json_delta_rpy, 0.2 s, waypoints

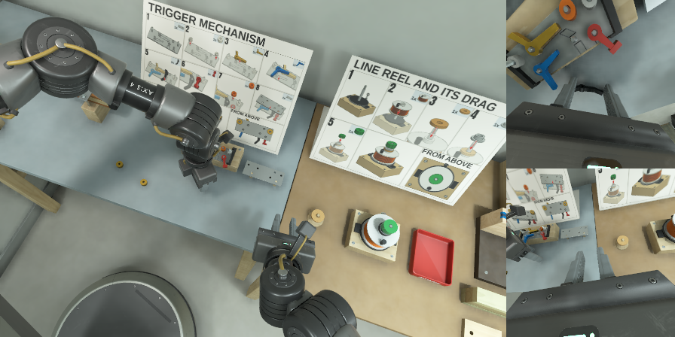R 538 -222 146, 69 32 -65, 42 -91 0, 24. L 533 29 16, -5 2 -100, -42 -91 0, 50. Base. Camera 309 -231 843, 37 18 -91, 61 -79 9

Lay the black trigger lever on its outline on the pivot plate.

{"right": {"position": {"x": 0.1, "y": -0.1, "z": 0.0}, "rotation": {"roll": 0.2, "pitch": -0.1, "yaw": 0.5}}, "left": {"position": {"x": -0.5, "y": -0.9, "z": 4.8}, "rotation": {"roll": -0.1, "pitch": -0.3, "yaw": 0.0}, "grip": 0.36}}
